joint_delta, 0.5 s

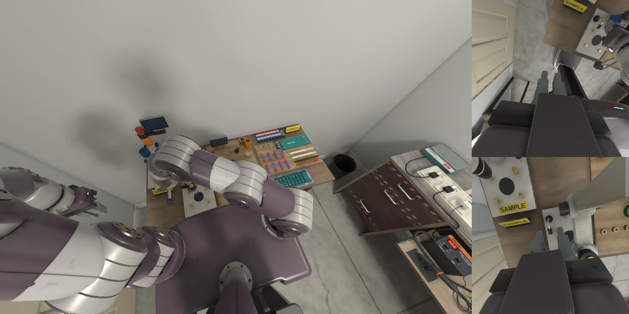R joints -57 58 5 91 -54 24 106, 384 180 184, 37 -2 -93, -1 -100 2, 28. L joints 47 -7 12 129 0 45 -39, 231 373 416, 0 0 -100, 14 -99 0, 13. Torso joints 921. Base. Camera 6 -15 932, 50 -14 -86, -27 -96 0

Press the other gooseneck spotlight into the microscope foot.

R528257543720462477520500 B500500500
